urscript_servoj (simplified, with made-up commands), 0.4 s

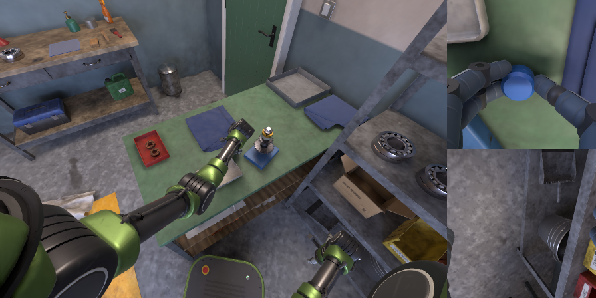R joints 41 -20 105 0 -100 0, 288 -399 722, 32 -27 -91, 68 -60 42, 126, tips 0 -75 146, 12 74 147, -12 74 147. L joints -21 35 54 -33 -65 -123, 694 41 839, 0 0 -100, 88 47 0, 21, tips 0 18 144, 12 -18 146, -12 -22 146. Torso joints 646. Base. Camera 106 10 1642, 58 9 -81, 15 -99 0
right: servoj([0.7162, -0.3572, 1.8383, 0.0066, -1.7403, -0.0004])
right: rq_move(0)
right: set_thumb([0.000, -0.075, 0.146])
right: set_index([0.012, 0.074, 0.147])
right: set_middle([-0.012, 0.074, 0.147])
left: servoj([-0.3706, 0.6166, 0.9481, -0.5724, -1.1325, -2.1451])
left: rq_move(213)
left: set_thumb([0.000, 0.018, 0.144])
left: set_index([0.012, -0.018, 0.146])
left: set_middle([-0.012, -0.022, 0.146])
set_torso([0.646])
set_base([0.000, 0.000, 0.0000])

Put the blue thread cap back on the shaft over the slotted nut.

left: servoj([-0.3710, 0.6124, 1.1571, -0.5329, -1.3068, -2.2591])
left: rq_move(243)
left: set_thumb([0.000, -0.005, 0.134])
left: set_index([0.012, 0.000, 0.138])
left: set_middle([-0.012, -0.002, 0.139])
set_base([0.000, 0.000, -0.0001])
